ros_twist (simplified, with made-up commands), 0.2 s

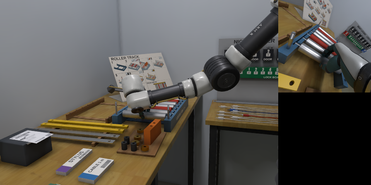R 352 -615 52, -18 -23 -96, -61 -73 29, 25, tips 16 27 124, 23 68 125, 7 68 125, -10 43 56, -22 42 51. Base. Camera 688 334 380, -31 -92 -22, -95 32 -4

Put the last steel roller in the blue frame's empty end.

twist: {linear: {x: 0.000, y: 0.000, z: -0.005}, angular: {x: 0.00, y: 0.00, z: 0.00}}
gripper: {position: 0.010}
thumb: {thumb_x: -0.005, thumb_y: 0.000, thumb_z: 0.000}
index: {index_x: 0.005, index_y: -0.001, index_z: 0.000}
middle: {middle_x: 0.002, middle_y: 0.008, middle_z: 0.006}
ring: {ring_x: 0.000, ring_y: 0.000, ring_z: 0.000}
little: {little_x: 0.000, little_y: 0.000, little_z: 0.000}
cmd_vel: {linear: {x: 0.000, y: 0.000}, angular: {z: 0.00}}
